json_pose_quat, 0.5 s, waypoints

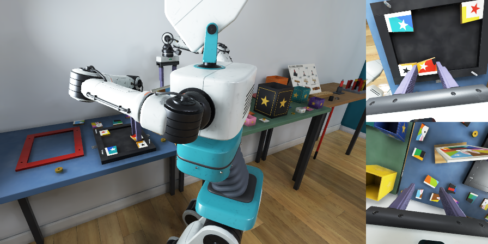R 450 -400 1029, 0 0 -100, 43 90 0, 74. L 430 -55 857, 0 0 -100, 82 -57 0, 56. Base. Camera -131 618 1323, 38 -82 -42, -90 -43 3
{"right": {"position": [0.450, -0.400, 1.029], "rotation": [0.001, -0.219, -0.976, -0.002], "gripper": 0.074}, "left": {"position": [0.430, -0.055, 0.857], "rotation": [0.002, 0.887, 0.461, 0.002], "gripper": 0.056}, "base": [0.000, 0.000, 0.000]}

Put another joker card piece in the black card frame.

{"right": {"position": [0.450, -0.399, 1.029]}, "left": {"position": [0.426, -0.055, 0.851], "rotation": [0.001, 0.890, 0.457, -0.002], "gripper": 0.050}}
